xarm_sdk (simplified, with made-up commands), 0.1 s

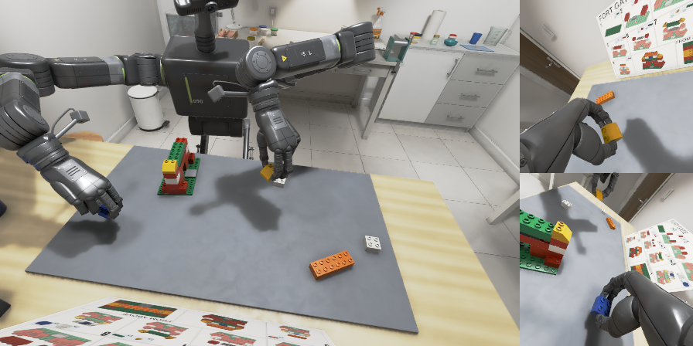R 610 -159 72, 0 0 -100, 39 92 0, 27, tips 15 26 124, 24 67 125, 6 68 125, -10 43 56, -22 42 51. L 541 216 150, 0 0 -100, -83 -56 0, 27, tips 15 -26 124, 23 -68 125, 6 -68 125, -10 -43 56, -22 -42 51. Base. Camera 965 172 525, -74 3 -68, -1 100 5
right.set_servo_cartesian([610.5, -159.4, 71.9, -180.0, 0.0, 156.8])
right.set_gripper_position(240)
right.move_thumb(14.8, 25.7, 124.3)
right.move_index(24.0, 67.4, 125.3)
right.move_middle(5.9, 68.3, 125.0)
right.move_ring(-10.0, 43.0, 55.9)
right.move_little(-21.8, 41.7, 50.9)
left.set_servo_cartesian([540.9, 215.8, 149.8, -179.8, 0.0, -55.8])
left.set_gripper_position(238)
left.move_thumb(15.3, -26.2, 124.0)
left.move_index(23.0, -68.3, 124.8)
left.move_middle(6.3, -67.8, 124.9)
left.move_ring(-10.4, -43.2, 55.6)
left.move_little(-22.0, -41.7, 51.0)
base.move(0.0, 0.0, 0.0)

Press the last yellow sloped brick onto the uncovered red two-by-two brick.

right.set_servo_cartesian([610.3, -159.3, 72.2, -180.0, 0.0, 156.8])
right.set_gripper_position(107)
right.move_thumb(16.0, 37.7, 121.4)
right.move_index(23.1, 60.6, 123.7)
right.move_middle(5.6, 63.4, 123.3)
right.move_ring(-10.0, 43.1, 55.5)
right.move_little(-21.1, 40.9, 51.2)
left.set_servo_cartesian([518.7, 181.5, 158.2, -179.9, 0.0, -71.3])
left.set_gripper_position(105)
left.move_thumb(16.3, -45.2, 118.5)
left.move_index(22.6, -59.7, 122.8)
left.move_middle(5.8, -58.3, 121.3)
left.move_ring(-10.6, -43.6, 55.4)
left.move_little(-21.3, -40.8, 51.7)
